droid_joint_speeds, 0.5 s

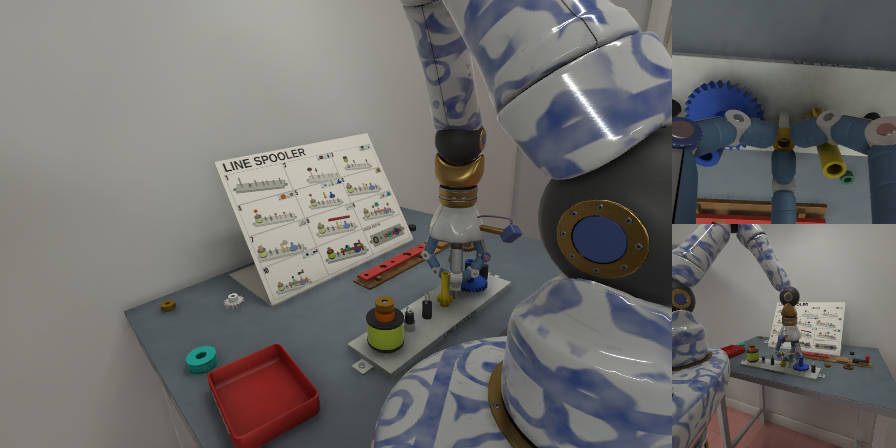R joints 31 33 -38 128 41 31 -140, 219 -319 843, 0 0 -100, 76 65 0, 12, tips 0 -15 132, 13 6 132, -11 6 132. Torso joints 531. Base. Camera 131 288 1185, 43 -83 -35, -90 -43 -8

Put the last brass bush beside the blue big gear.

[0.06, 0.05, 0.07, 0.00, 0.06, -0.05, -0.05, 1.00, 0.000, 0.000, 0.000, 0.000, 0.000, 0.000, 0.000, 0.000, 0.000, 0.000, 0.000, 0.000, 0.000]
